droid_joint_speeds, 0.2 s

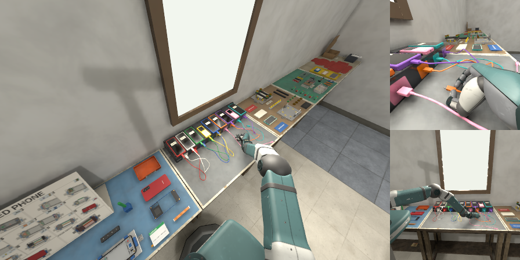R joints -39 79 63 -18 58, 642 517 -4, 6 70 -71, 100 -7 1, 1, tips 19 36 105, 18 60 106, 6 44 69. Torso joints 698. Base. Head 52 50. Camera -14 232 826, 40 51 -77, 79 -62 0

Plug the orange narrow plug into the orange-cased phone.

[0.00, 0.00, 0.00, 0.00, 0.00, 1.00, 0.000, -0.011, 0.010, 0.000, 0.009, 0.010, 0.000, 0.000, -0.005, 0.000, 0.000, 0.000, 0.00, 0.00, 0.00]
